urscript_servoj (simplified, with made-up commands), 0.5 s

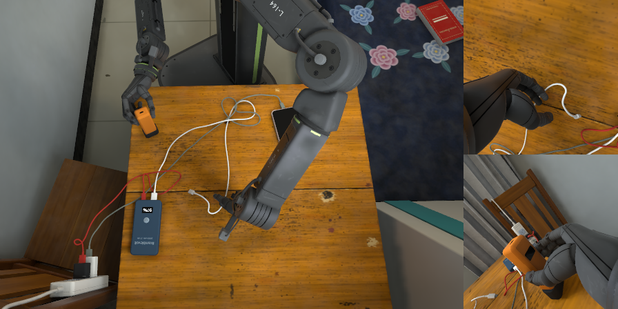R joints 9 -1 -68 92 -52 -27 141, 355 255 731, 12 97 -20, 99 -12 3, 31, tips 13 15 105, 20 59 106, 6 58 106, -8 34 54, -18 33 49. L joints 44 100 -86 83 -50 57 -97, 293 546 712, 34 -77 -54, 35 -43 83, 19, tips 12 -23 104, 20 -55 105, 5 -55 105, -8 -34 55, -18 -32 50. Torso joints 593. Base. Camera 364 714 1551, -17 -29 -94, -85 53 0
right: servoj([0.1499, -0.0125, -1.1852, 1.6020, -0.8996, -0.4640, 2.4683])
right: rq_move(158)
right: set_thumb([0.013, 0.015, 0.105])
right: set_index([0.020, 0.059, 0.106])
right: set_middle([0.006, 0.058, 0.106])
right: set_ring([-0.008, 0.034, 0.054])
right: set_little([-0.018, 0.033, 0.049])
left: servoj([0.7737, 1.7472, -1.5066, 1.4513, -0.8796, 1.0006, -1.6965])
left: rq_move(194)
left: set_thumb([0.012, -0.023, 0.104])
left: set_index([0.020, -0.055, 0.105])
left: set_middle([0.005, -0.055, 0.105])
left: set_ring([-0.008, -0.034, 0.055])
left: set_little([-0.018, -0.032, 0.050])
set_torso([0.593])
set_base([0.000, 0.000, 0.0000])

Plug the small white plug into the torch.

right: rq_move(205)
right: set_thumb([0.013, 0.021, 0.104])
right: set_index([0.020, 0.056, 0.105])
right: set_middle([0.006, 0.054, 0.105])
left: servoj([0.7947, 1.6289, -1.2378, 1.6221, -1.5011, 1.3028, -1.5289])
left: rq_move(192)
left: set_thumb([0.013, -0.023, 0.104])
left: set_index([0.020, -0.056, 0.105])
left: set_little([-0.017, -0.032, 0.050])
set_base([0.000, 0.000, 0.0002])
